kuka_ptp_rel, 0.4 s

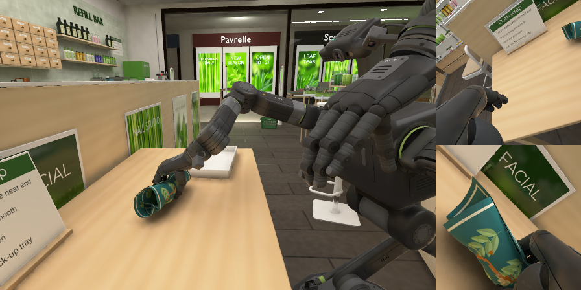R joints 124 12 -117 83 -117 75 -88, 675 -76 23, 13 -18 -98, 94 -27 18, 26, tips 16 25 124, 21 68 125, 4 66 125, -12 69 121, -28 70 109. L joints 148 76 -87 116 95 -97 41, 429 340 238, 0 0 -100, -100 0 0, 96, tips 15 12 123, 21 -106 124, 4 -106 125, -13 -107 122, -28 -104 102. Torso joints 127. Base. Camera 649 594 350, -18 -95 -26, -98 19 -1

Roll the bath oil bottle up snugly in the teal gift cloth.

R: PTP_REL {A1 0.25, A2 -0.23, A3 -0.02, A4 0.77, A5 0.04, A6 0.85, A7 0.54}
R: GRIP(11.8)
